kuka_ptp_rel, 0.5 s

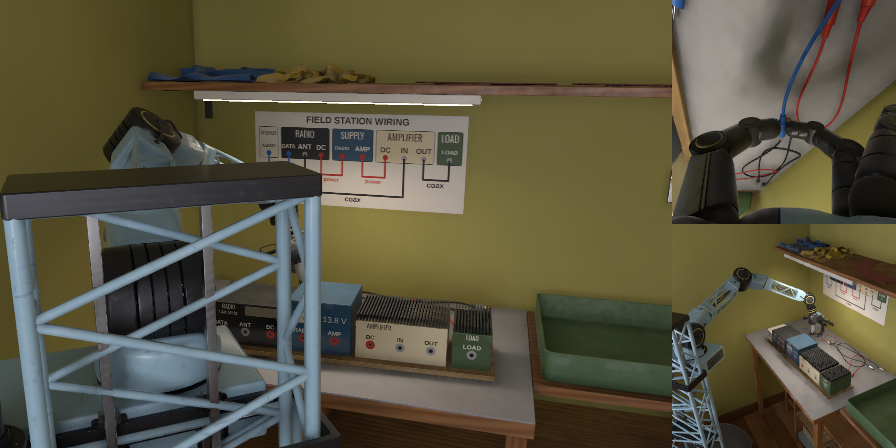R joints 2 70 -55 74 48 49 -39, 770 -501 62, 1 -31 -95, 95 -28 10, 4, tips 0 -16 159, 30 125 157, 0 11 160, -30 126 155. Torso joints 537. Base. Camera -719 98 636, 88 -40 -24, -41 -91 1

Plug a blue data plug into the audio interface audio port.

PTP_REL {A1 -0.44, A2 -15.98, A3 5.73, A4 15.06, A5 -4.86, A6 -10.63, A7 -31.12}
GRIP(0.0)
